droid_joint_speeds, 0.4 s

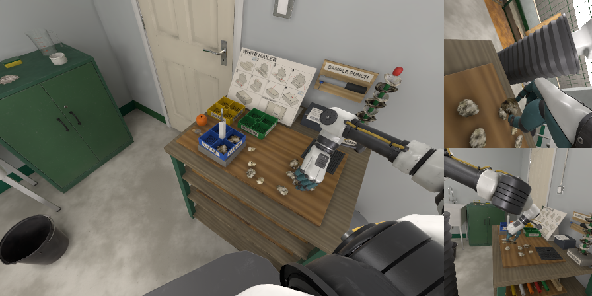R joints -12 73 99 110 -92 -142, 285 -426 101, 28 27 -92, -77 63 -5, 21, tips 15 21 124, 16 69 126, 7 45 63, -10 41 57, -22 41 52. Torso joints 445. Base. Head -24 49. Camera 62 -38 694, 60 -26 -76, -41 -91 0

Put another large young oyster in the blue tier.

[0.10, 0.06, 0.59, -0.31, 0.87, 1.55, 0.94, 0.000, 0.000, 0.000, 0.000, 0.000, 0.000, 0.000, 0.000, 0.000, 0.000, 0.000, 0.000, 0.000, 0.000, 0.000, 0.000, 0.000, 0.000, 0.000, 0.00, 0.00]
